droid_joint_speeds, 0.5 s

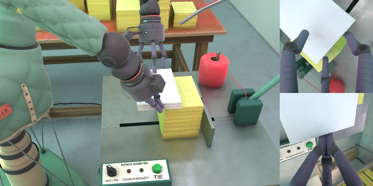R joints -28 51 21 67 0 27 40, 611 218 187, 22 44 -87, 20 85 48, 2. L joints 31 15 14 108 28 29 47, 491 343 196, 36 -36 -86, -92 -31 -25, 74. Torso joints 222. Camera 954 -261 705, -51 59 -62, 76 65 -1

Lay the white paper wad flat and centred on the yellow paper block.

[-0.08, 0.52, -0.22, -0.54, -0.05, 0.24, 0.12, 1.00, 0.13, 0.28, -0.08, -0.38, -0.09, 0.20, -0.01, 0.28, 0.000]
